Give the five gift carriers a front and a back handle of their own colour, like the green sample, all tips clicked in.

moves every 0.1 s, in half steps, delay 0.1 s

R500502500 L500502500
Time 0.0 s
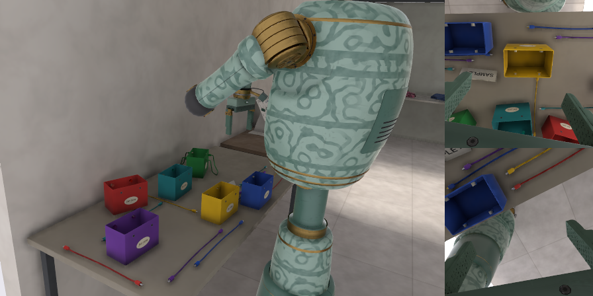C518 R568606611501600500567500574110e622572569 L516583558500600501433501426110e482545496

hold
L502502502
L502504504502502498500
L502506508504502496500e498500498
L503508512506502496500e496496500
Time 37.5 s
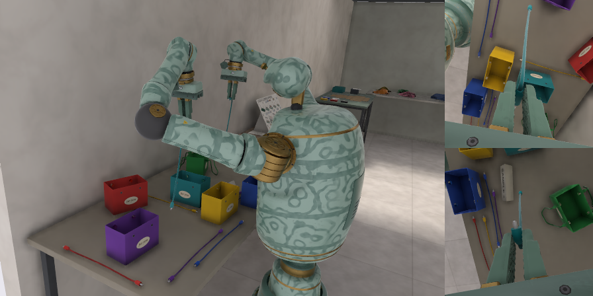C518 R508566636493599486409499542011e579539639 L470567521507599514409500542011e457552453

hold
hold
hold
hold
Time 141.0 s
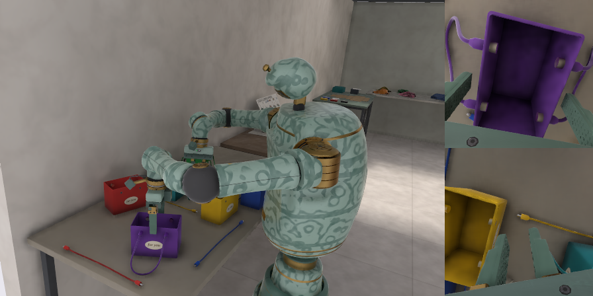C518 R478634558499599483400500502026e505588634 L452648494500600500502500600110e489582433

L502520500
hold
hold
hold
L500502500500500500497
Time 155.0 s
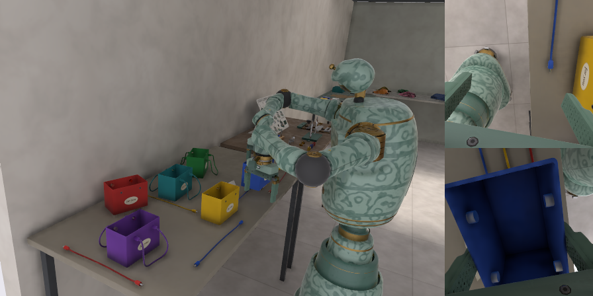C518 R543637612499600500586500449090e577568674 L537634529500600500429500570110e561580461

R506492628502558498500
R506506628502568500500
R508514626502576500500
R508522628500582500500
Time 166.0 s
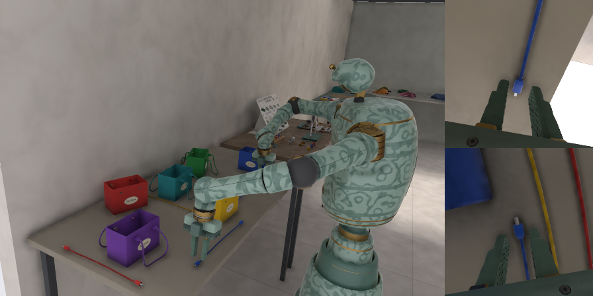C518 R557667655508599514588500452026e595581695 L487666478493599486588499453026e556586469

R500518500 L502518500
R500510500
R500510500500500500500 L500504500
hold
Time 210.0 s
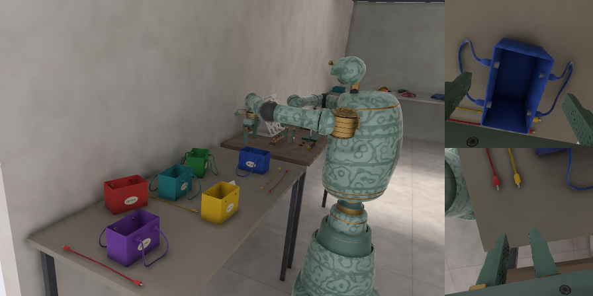C518 R595635709493599486410500544026e655582763 L540632692500600500547500588110e552575620

L512508495
L523516489
L535526480
L537538480
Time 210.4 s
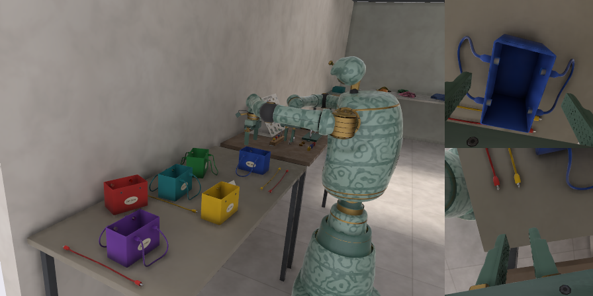C518 R595635709493599486410500544026e655582763 L542633691500600500547500588110e551576618

L529550485500502500500
L518556491e500540494
L506560496
L502552500
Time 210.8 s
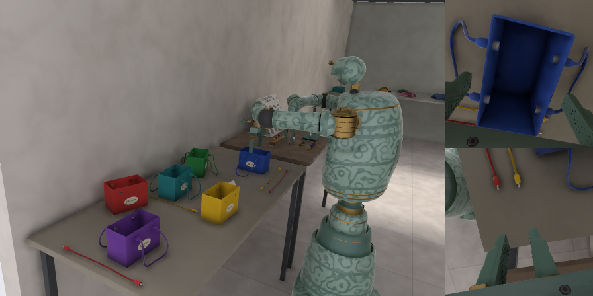C518 R595634709493599486410500544026e655582763 L548642688500600501547500588110e550583615

L502536500
L500518500
L500508498
hold
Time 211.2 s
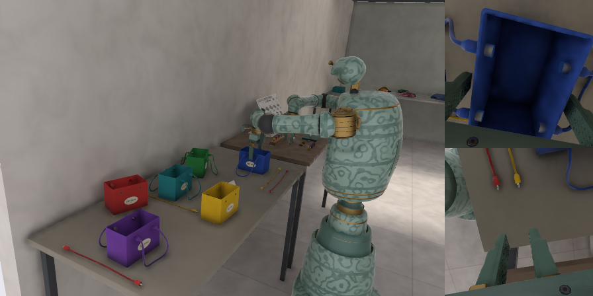C518 R595635709493599486410500544026e655582763 L549652688500600501547499588110e551588615

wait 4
L500500500
hold
hold
hold
L500502500500500500497
hold
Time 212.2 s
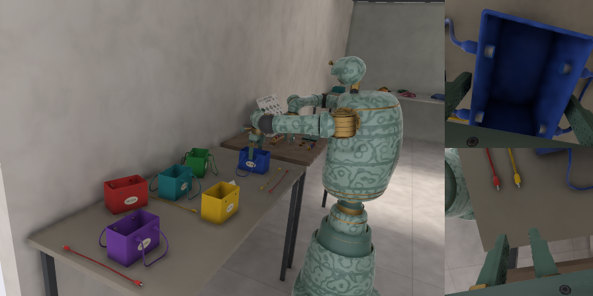C518 R595635709493599486410500544026e655582763 L549652688500600501547499588110e551588615

L502500500500500500497
L502500498
L500502498500500500497
hold
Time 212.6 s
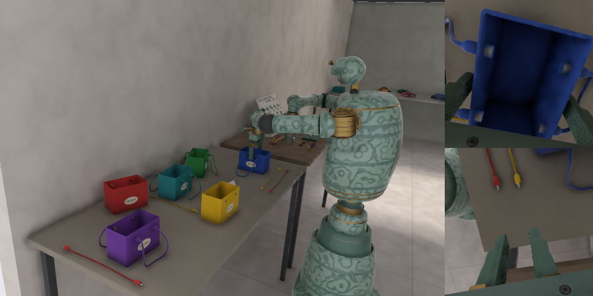C518 R595635709493599486410500544026e655582763 L549652688500600501547499588105e551588615

L502502500500500500497
hold
L500500500500500500497
hold
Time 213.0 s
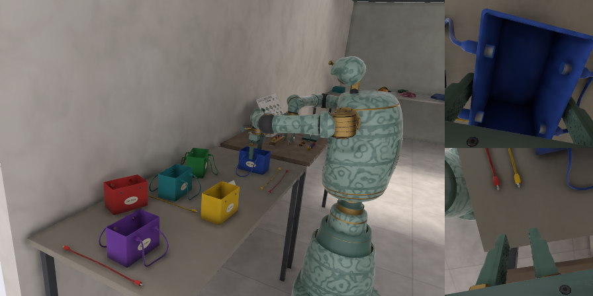C518 R595635709493599486410500544026e655582763 L549652688500600501547499588099e551588615

L500502500500500500497
hold
L502502498500500500497
hold
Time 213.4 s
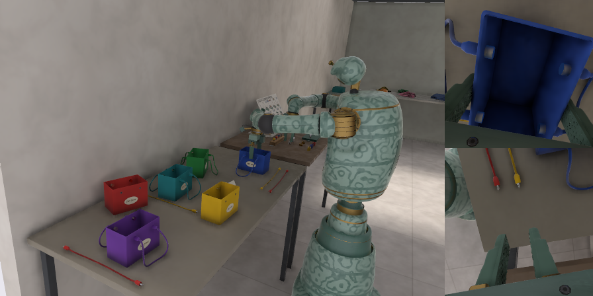C518 R595635709493599486410500544026e655582763 L548652688500600500547500588093e551588615

L502502500500500500497
hold
L500494500
L500482500
L500474490500494500500
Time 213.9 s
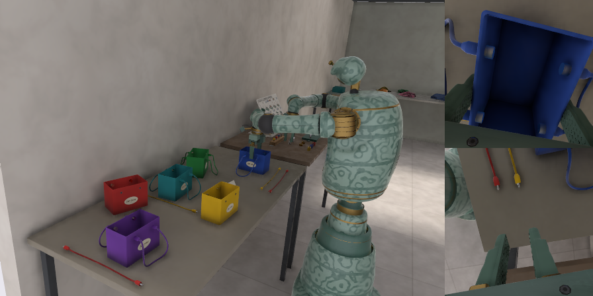C518 R595635709493599486410500544026e655582763 L549651688500600500547500588090e551588615

L501470474500486500500
L497468448500474500500
L496468418500462500500
L495468396500452500500
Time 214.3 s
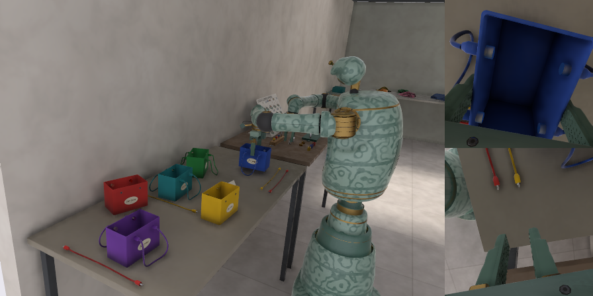C518 R595635709493599486410500544026e655582763 L548645682500600500537500593090e547584609

L494466384500446498500
L494466378498444498500
L494468378498444498500
L494472378498444500500
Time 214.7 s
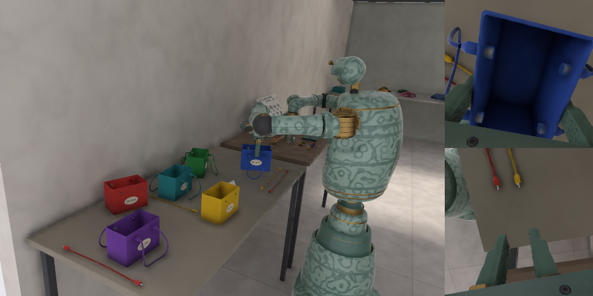C518 R595635709493599486410500544026e655582763 L546637657500600501498499600090e542582584

L494482374498444500500
L494496372498442498500
L494510372500442498500
L494524376500444500500
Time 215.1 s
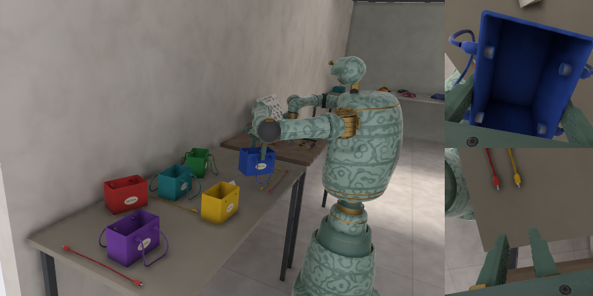C518 R595635709493599486410500544026e655582763 L545633630500600501456499590090e545582557

L494536378498444498500
L495546386498446498500
L497554402498450500500
L499554428498464500500
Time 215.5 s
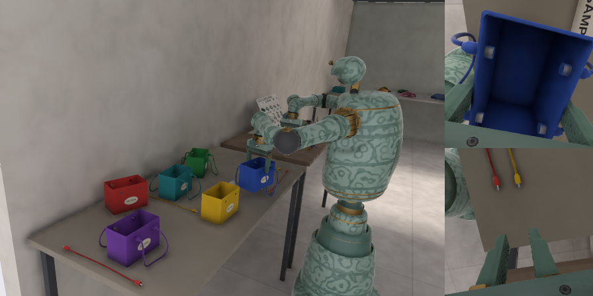C518 R595634709493599486410500544026e655582763 L543640603500600501423499563090e559584532

L498550462498482500500
L499542486
L500526498
L502514500
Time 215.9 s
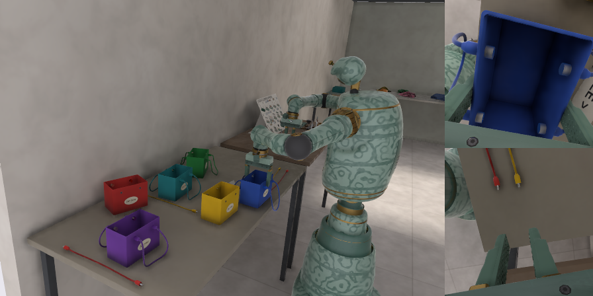C518 R595635709493599486410500544026e655582763 L542651593500600500413500549090e565585525

hold
R500502500
hold
hold
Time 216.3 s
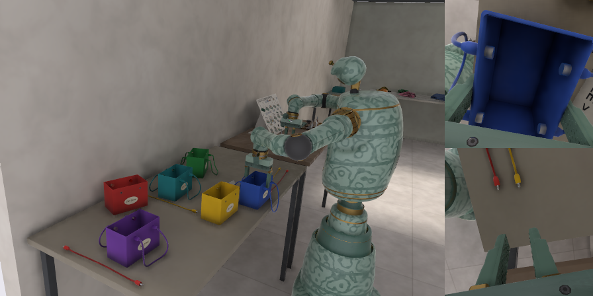C518 R595634709493599486410500544026e655582763 L542652593500600500413499549090e565585525

hold
hold
hold
hold
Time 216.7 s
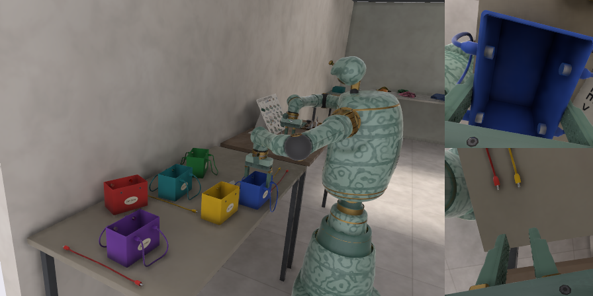C518 R595634709493599486410500544026e655582763 L542652593500600500413499549090e565585525

hold
hold
hold
hold
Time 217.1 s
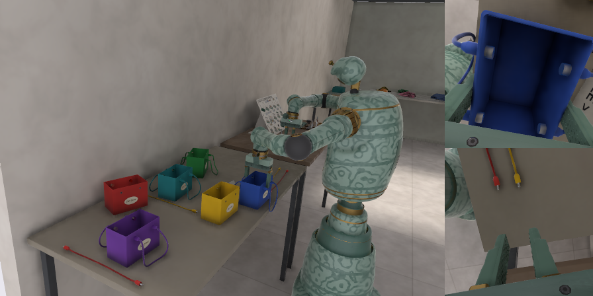C518 R595634709493599486410500544026e655582763 L542652593500600500413499549090e565585525

hold
hold
hold
hold
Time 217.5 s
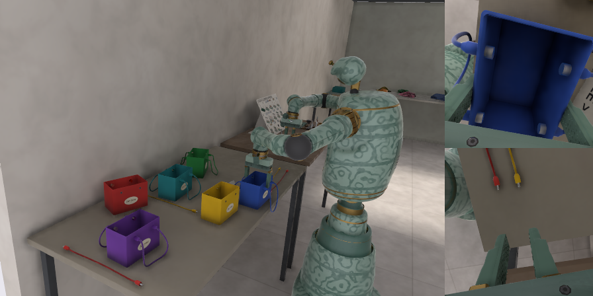C518 R595634709493599486410500544026e655582763 L542652593500600500413499549090e565585525

hold
hold
hold
hold
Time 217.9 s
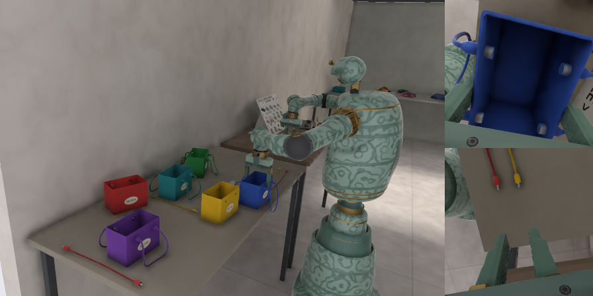C518 R595634709493599486410500544026e655582763 L542652593500600500413499549090e565585525

hold
hold
L502508500500500498520
hold
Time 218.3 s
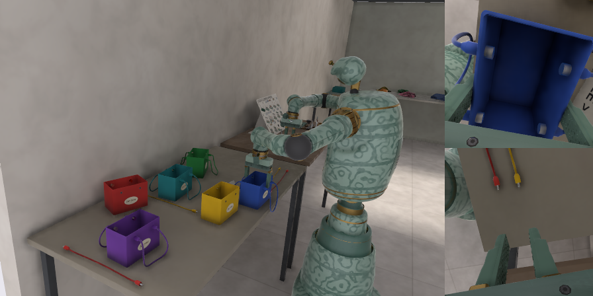C518 R595634709493599486410500544026e655582763 L542652593500600500413499549090e565585525

hold
hold
L502494500
L500480500
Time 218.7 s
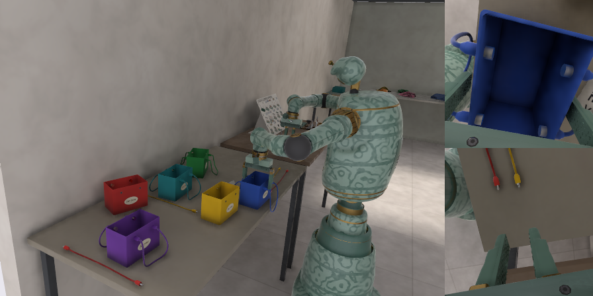C518 R595634709493599486410500544026e655582763 L542653593501600500413500549110e565585525

L500464500
L500450498
L492448490
L477456475
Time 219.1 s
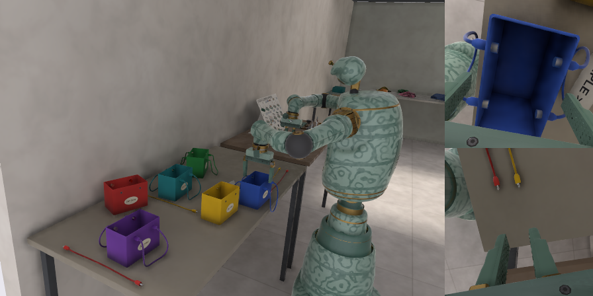C518 R595634709493599486410500544026e655582763 L542643593500600500413500549110e565583525

L454468454
L431476433
L416482420
L412486414500502502500
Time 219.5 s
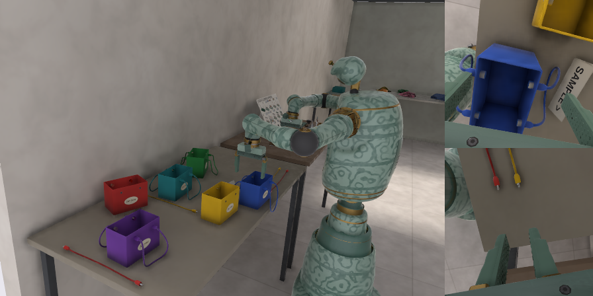C518 R595634709493599486410500544026e655582763 L530636581501600500413500549110e569580521

L412490412
L410494410
L414496416
L424496426
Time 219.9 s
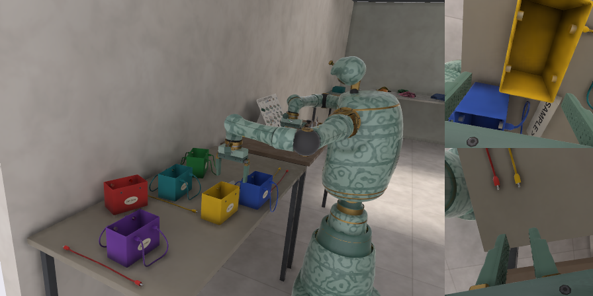C518 R595634709493599486410500544026e655582763 L512634564500600501413500550110e570579520

L441496443
L462498464
L479500479
L492502492
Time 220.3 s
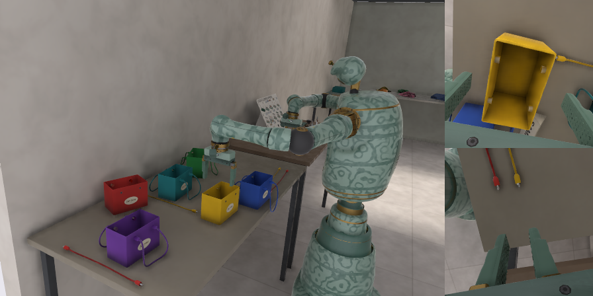C518 R595634709493599486410500544026e655582763 L498632551500600501413500549110e566579524

hold
hold
hold
hold
L504506508
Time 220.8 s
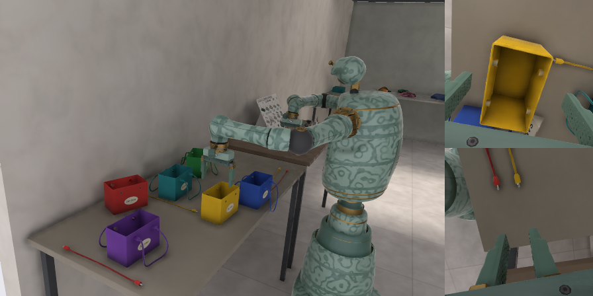C518 R595634709493599486410500544026e655582763 L498632551500600500413500549110e565580524

L511510515
L519520525500502498500
L524532531
L517544527
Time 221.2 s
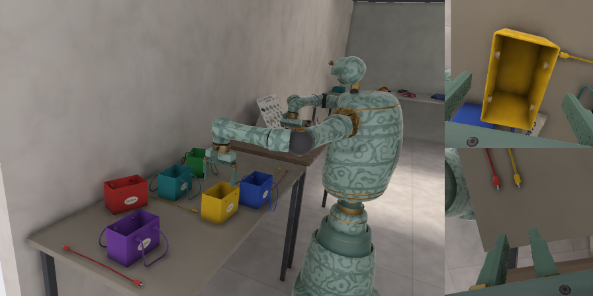C518 R595634709493599486410500544026e655582763 L501636555500600500414500550110e566580524

L513554517
L506558508
L502556502
L502542500
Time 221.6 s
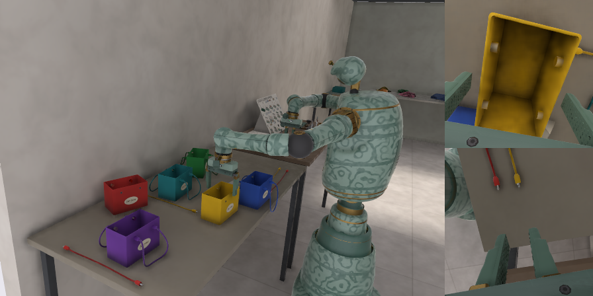C518 R595634709493599486410500544026e655582763 L503647558501600500414501550110e566583524

L502526500
L500512500
hold
hold
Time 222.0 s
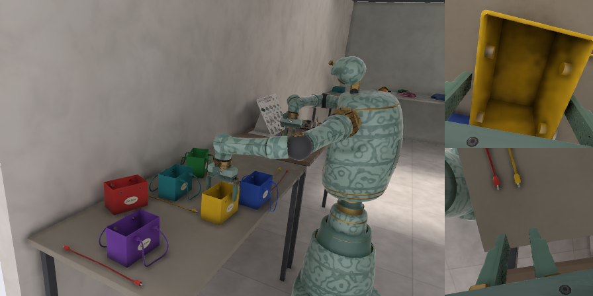C518 R595634709493599486410500544026e655582763 L503652558501600500413500550110e566585525

L502502500500500500497
hold
hold
L500502500500500500497
hold
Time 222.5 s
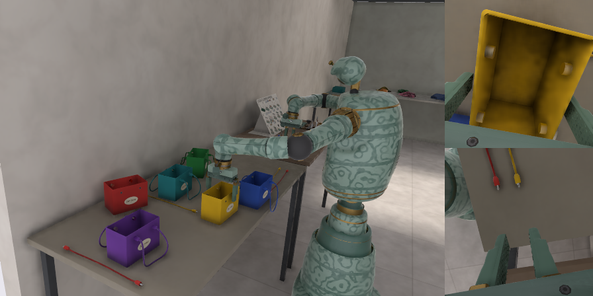C518 R595634709493599486410500544026e655582763 L503652558501600500413500550107e566585525

L500500500500500500497
hold
L502502500500500502497
hold
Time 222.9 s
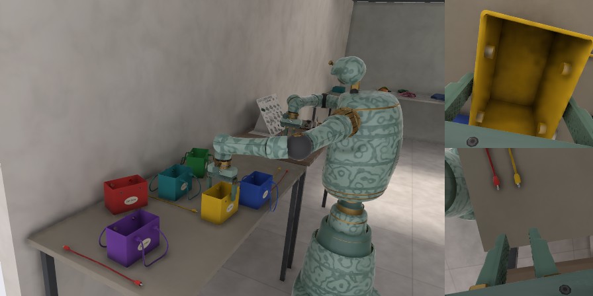C518 R595634709493599486410500544026e655582763 L503652558501600500413500550098e565585525

L502502498500500500497
hold
L500502500500500500497
hold
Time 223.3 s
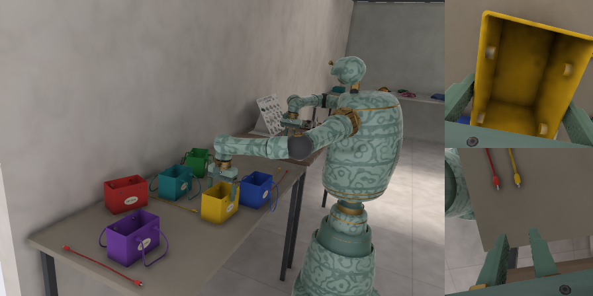C518 R595634709493599486410500544026e655582763 L503652558500600500413500550092e566584524

L500500500500500500497
hold
L500500500500500500497
hold
hold
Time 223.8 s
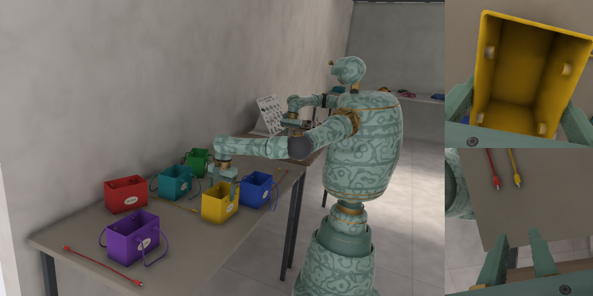C518 R595634709493599486410500544026e655582763 L503652558500600500413500550089e566585525

L502498500
L502486500
L502468502
L502438506500502500500
L505410512500504500500
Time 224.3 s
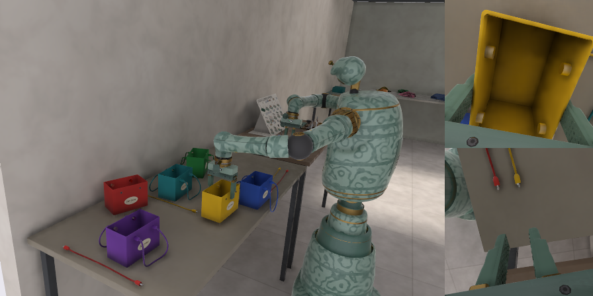C518 R595634709493599486410500544026e655582763 L503648558500600500414500550089e566584524

L509394530500510500500e494470502
L516394551500520500500
L524410581500530500500
L531434605500538500500
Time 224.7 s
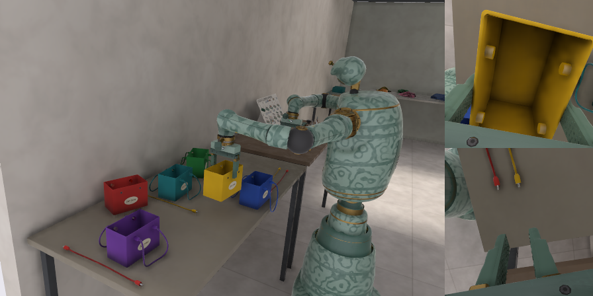C518 R595634709493599486410500544026e655582763 L505627565500600500418500558089e565578525

L534466617500544498500
L536488622500548498500
L538502626500548500500
L538508626500546500500
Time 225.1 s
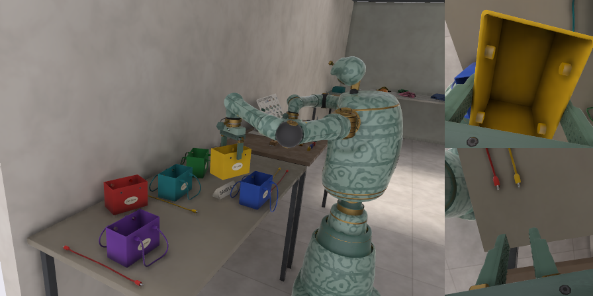C518 R595634709493599486410500544026e655582763 L512617590500600499441501581089e557576534

L538510626502548500500
L538508626502548500500
L538510626500548500500
L538510626500548500500
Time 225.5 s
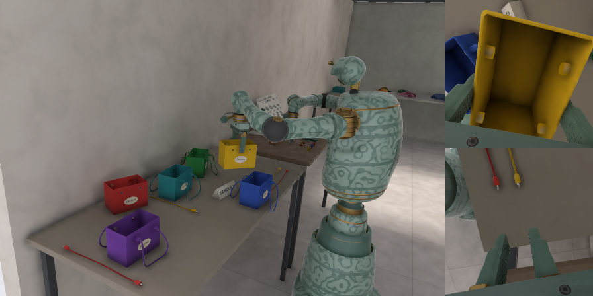C518 R595634709493599486410500544026e655582763 L520619614500600499469501595089e547577552

L538510626502548500500
L538512624502546500500
L538518622502546500500
L536528622502546500500
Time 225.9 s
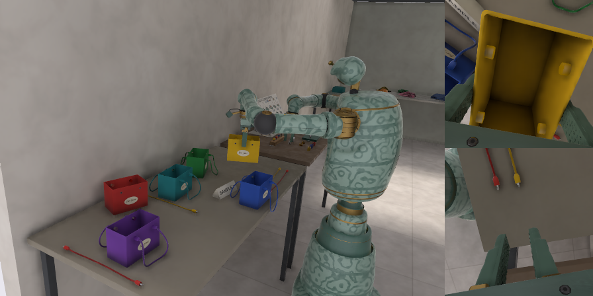C518 R595634709493599486410500544026e655582763 L529621645500600499510501599089e542577575

L534550615500544500500
L529572601502538500500
L522594573502528500500
L514604545502518502500
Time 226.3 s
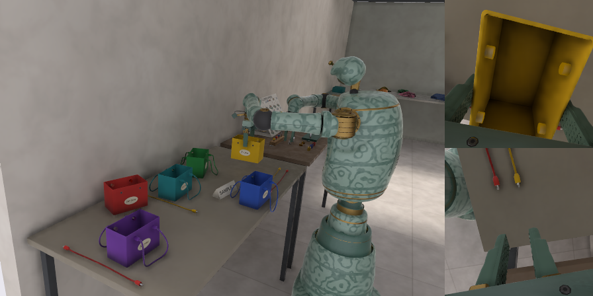C518 R595634709493599486410500544026e655582763 L536629668500600498539501592089e544581599

L507592522502508502500
L500568506
L500544500
L500522498
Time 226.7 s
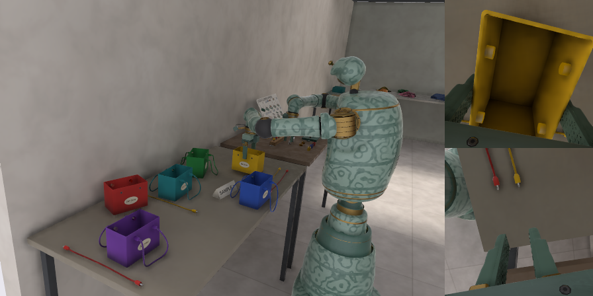C518 R595634709493599486410500544026e655582763 L539650677500600499550501587089e547591605

L500512498
hold
hold
L500512498498500500521
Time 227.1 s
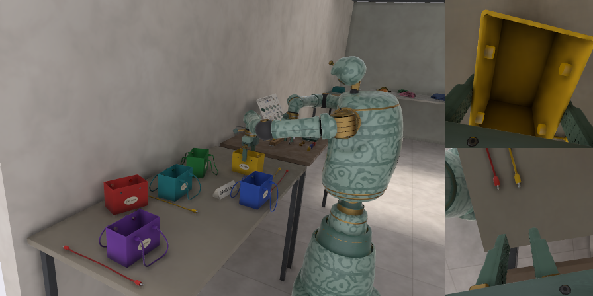C518 R595634709493599486410500544026e655582763 L539652677500600500550500587089e547593605

hold
hold
L500500498
R502500498500496500500 L500492498
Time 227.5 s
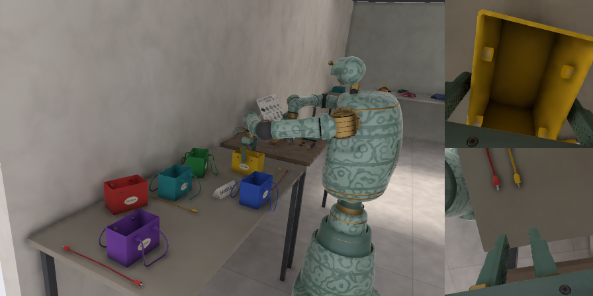C518 R595635709493599486410500544026e655582763 L539654677500600499550501587110e548593605

R502500500500486500500 L500478498
R504502500500468500500 L500462500
R508502500500446500500 L502448500
R512502499500428500500 L497448484
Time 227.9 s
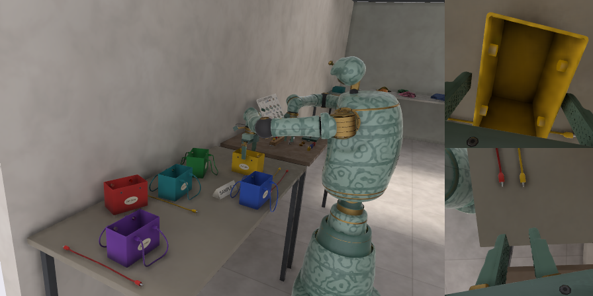C518 R595634709496599485404500527026e654582763 L539647677499600499550501587110e547590605

R512502501500416500500 L486458461500500498500
R512502499500412500500 L475470431498500496500
R512500497500408500500e482472495 L465480402498500494500
R514500499500408500500e480470493 L458488384498498494500
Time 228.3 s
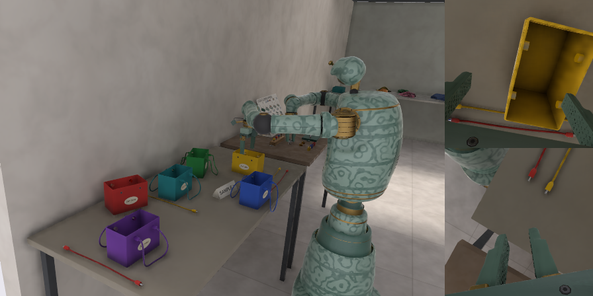C518 R598635709506599485407500463026e652578762 L534638666501600499550501587110e544584597

R514502499500408500500e484474495 L456492376498498494500
R514502499500408500500e482476493 L456496376496498494500
R512502501500408500500e480474491 L456498376
R512502501500408500500 L456500376496498496500
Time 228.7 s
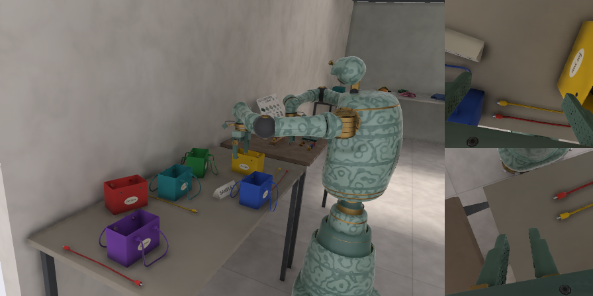C518 R601634709514599492453500412026e648573761 L524636639505600497549500587110e542581573

R514500499500408500500 L456498376496498494500
R514500499500408502500 L456498378498498494500
R514502501498410500500 L456498378498498494500
R512502501500410500500 L456498376496498494500
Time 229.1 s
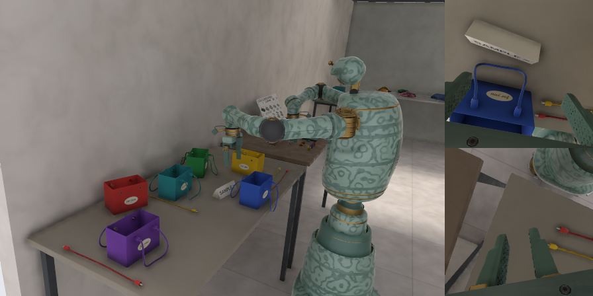C518 R603634710515599503522500403026e645567759 L514636611508600496547500588110e546579554

R512502499500408500500 L456498376496500496500
R512500499500414500500 L458498384496500496500
R510500502498424500500 L463498396496498496500
R508502502498440500500 L470498419
